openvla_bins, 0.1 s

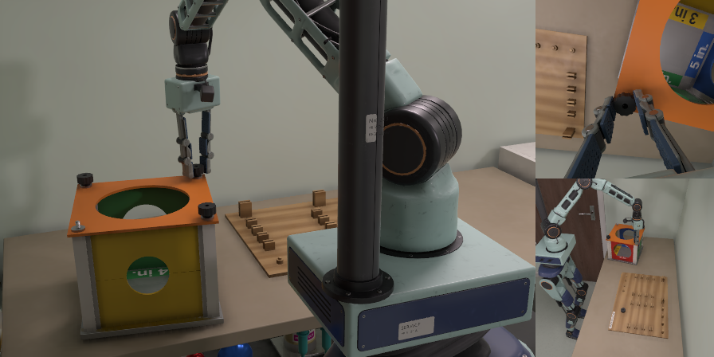R -147 -28 1463, 1 94 34, -76 23 -61, 30. Base. Camera 696, -2 -94 -33

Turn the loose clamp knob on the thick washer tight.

128 129 127 125 85 112 75 128 128 128
